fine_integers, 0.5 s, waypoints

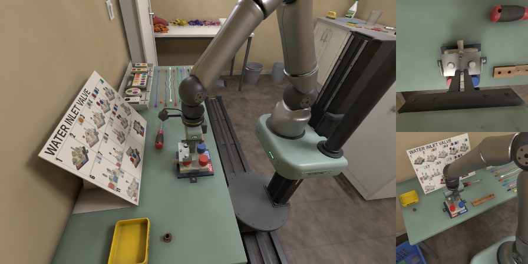R 466 121 910, 0 0 -100, 1 -100 0, 8. Base. Camera 515 555 1379, -11 -73 -67, -99 13 3
46586,12096,90971,31414,118,38,781,0,0,0

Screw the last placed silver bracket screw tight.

46585,12095,90990,26764,-16440,22,0,-1,-85,1
